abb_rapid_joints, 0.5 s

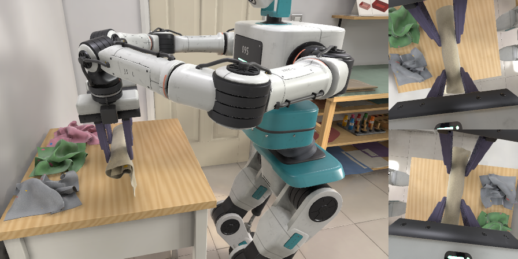R joints 90 6 -81 65 -84 88 -31, 520 46 920, -6 24 -97, 100 0 -6, 43. L joints 92 34 -85 82 100 -91 -42, 521 146 919, -5 -18 -98, -100 1 5, 42. Torso joints 302. Base. Camera 470 790 1270, -19 -89 -41, -98 21 0
T_ROB_R: MoveAbsJ [90.0,6.4,-80.9,64.6,-83.8,88.2,-31.0], vmax, fine, tool0;
T_ROB_R: g_MoveTo 43.4;
T_ROB_L: MoveAbsJ [92.1,34.2,-84.6,81.8,99.6,-90.9,-41.8], vmax, fine, tool0;
T_ROB_L: g_MoveTo 41.8;
Set_torso [302.0];
Set_base [0.0,0.0,0.0];

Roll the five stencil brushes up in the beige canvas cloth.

T_ROB_R: MoveAbsJ [88.7,5.5,-80.9,62.0,-82.3,89.2,-32.0], vmax, fine, tool0;
T_ROB_R: g_MoveTo 39.1;
T_ROB_L: MoveAbsJ [90.9,32.7,-84.8,78.5,101.2,-92.6,-43.0], vmax, fine, tool0;
T_ROB_L: g_MoveTo 39.8;
Set_base [-0.1,0.0,0.0];
